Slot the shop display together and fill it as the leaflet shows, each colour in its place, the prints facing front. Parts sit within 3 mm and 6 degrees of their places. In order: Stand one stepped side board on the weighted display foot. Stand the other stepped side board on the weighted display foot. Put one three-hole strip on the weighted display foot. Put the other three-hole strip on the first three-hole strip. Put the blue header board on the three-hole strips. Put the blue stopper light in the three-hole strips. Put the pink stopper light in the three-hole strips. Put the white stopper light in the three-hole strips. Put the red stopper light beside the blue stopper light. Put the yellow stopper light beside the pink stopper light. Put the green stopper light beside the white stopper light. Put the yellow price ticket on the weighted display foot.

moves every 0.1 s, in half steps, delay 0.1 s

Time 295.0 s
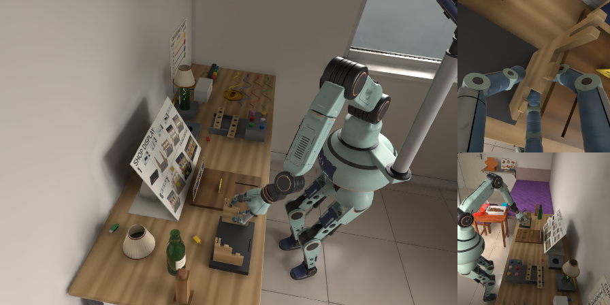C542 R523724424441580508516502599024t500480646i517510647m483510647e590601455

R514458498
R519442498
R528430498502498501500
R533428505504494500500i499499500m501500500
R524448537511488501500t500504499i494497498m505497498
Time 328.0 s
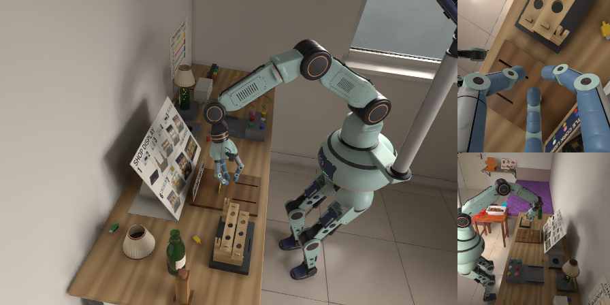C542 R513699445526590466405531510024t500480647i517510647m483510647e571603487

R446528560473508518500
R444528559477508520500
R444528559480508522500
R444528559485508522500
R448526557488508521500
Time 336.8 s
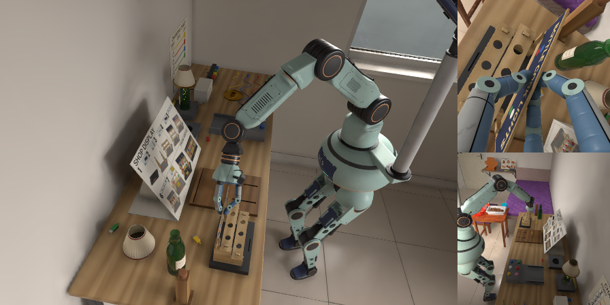C542 R509696406490576436401499514000t500491646i504504646m494504645e578598477

hold
Rt500511495i487492492m512493492
Rt500500501i499500500m501500500
Rt500498500i502501500m498501500
R500504500t500496499i503502499m497502499
Rt500491499i510505500m492504500
Rt500490499i510505500m492504500
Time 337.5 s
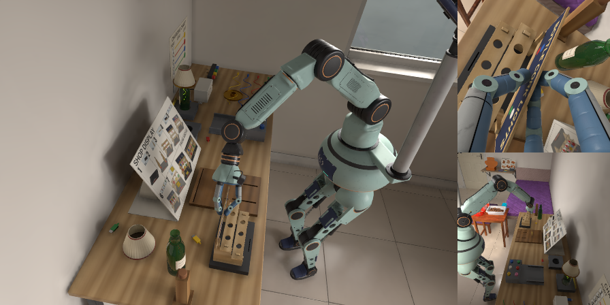C542 R509697406490576436401499514006t500487646i507505646m491505645e578598477

Rt500494500m493504501
Rt500499501m496502501
Rt500501501
hold
hold
R501486503
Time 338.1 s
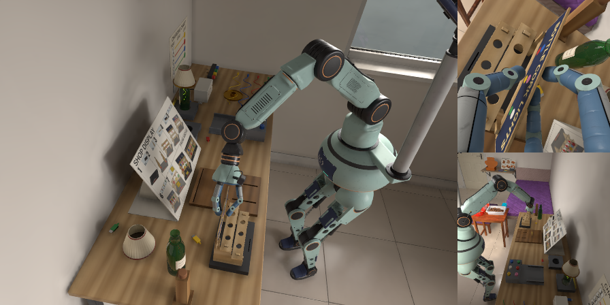C542 R509697406490576436401499514023t500480647i516510646m484510647e578598477

R502470510
R504452520
R505440531
R512448553505502503500
R522468573512504508500t500497500i504501501m496502500
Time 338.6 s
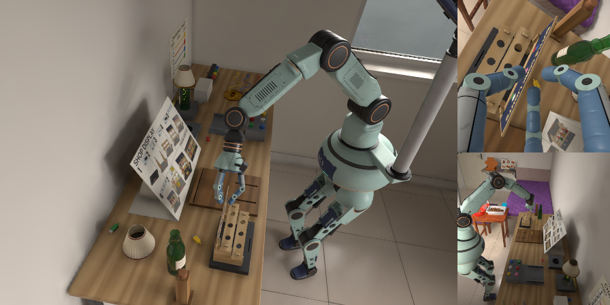C542 R509686412489576436401499515023t500480647i517510646m483510647e581592480

R529492586513506509500
R532510594516508508500
R535518597520508510500
R534520595520506510500
R536520595522504511500
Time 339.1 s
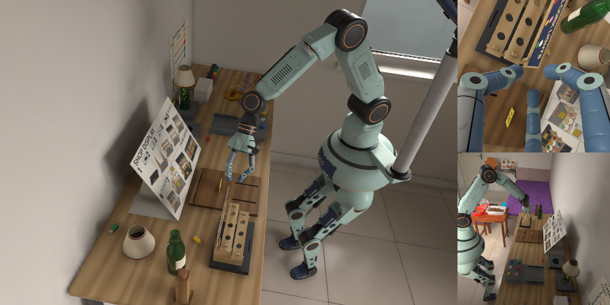C542 R518686436478583449403487520030t500477647i520511647m480512647e593579490

R535520597522502511500
R535520597523500511500
R536522595524500510500
R535520597525498508500
R533520596523498507500
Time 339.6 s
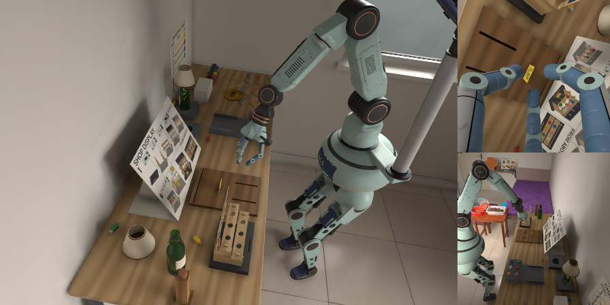C542 R527691463469589466405474518030t500477647i520511647m480512647e602571497

R534520595523496507500
R535522597524496505500
R535522597523496503500
R535524597521496502500
R534522599520496501500
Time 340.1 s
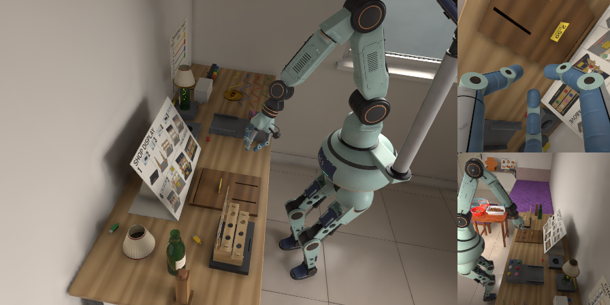C542 R536696490465592484406466508030t500477647i520511647m480512647e608568502

R534522599519498498500
R534524599518500495500
R534524599516500495500
R534524599512502493500
R535524597511504492500
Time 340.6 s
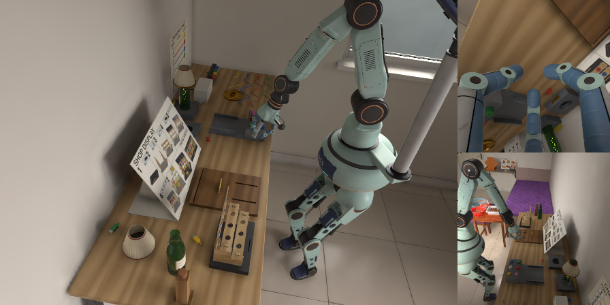C542 R545702517468595497405468502030t500477647i520511647m480512647e609567509

R534524599509506491500
R532524598506508492500
R529526595503510490500
R527526591502510492500
R523528585499508493500
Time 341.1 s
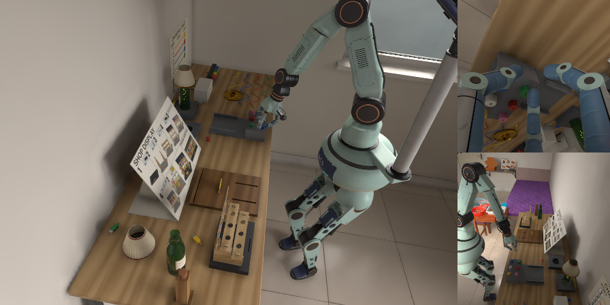C542 R554707543476597503403476507030t500477647i520511647m480512647e605570519

R519528574499506493500
R515522552498500495500
R508512533499496497500
R505506516
hold
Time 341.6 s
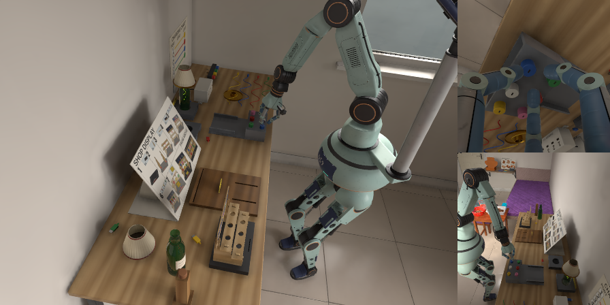C542 R559713558480598501402480508030t500477647i520511647m480512647e601574530

hold
hold
R497514505501498498500
R494528508
R495532506
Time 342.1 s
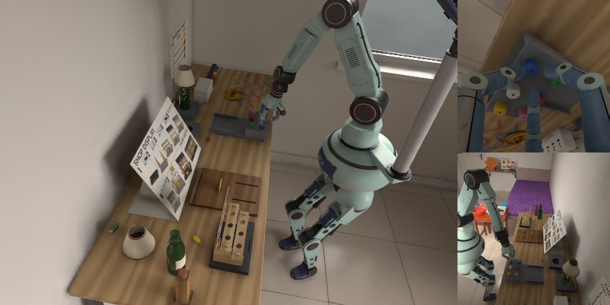C542 R559715559481598502402481507030t500477647i520511647m480512647e600575531

R498530504
R499522502
R500512500
hold
hold
